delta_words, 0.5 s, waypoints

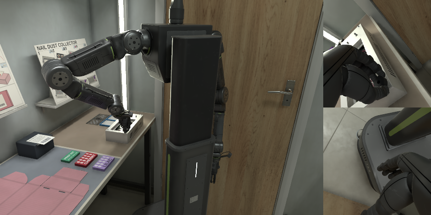R 343 889 1196, 29 82 49, -43 57 -70, 81, tips 13 -10 103, 18 89 104, 3 90 105, -11 90 102, -24 88 86. L -175 563 1120, -1 100 -1, -24 -1 -97, 13, tips 13 -27 104, 20 -52 105, 5 -53 105, -8 -34 53, -18 -33 48. Base. Camera 1400, 1 36 93, 100 -2 0

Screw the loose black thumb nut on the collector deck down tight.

R right 0 tipaway 0t500500500 L left 2 up 1 away 1 cw 51 close 12t500489496i499507498m500508497r500500496l501500497 B500500500
